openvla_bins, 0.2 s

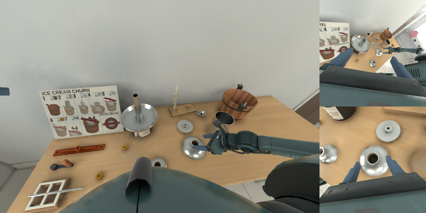R 222 186 561, -45 29 85, 68 -50 53, 74. L -369 -31 236, 70 -5 72, 72 13 -69, 110. Base. Head -8 44. Camera 1414, 0 -72 -69

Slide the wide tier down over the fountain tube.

121 135 140 128 128 128 172 128 128 128 128 128 128 255 128 128 128 128 128
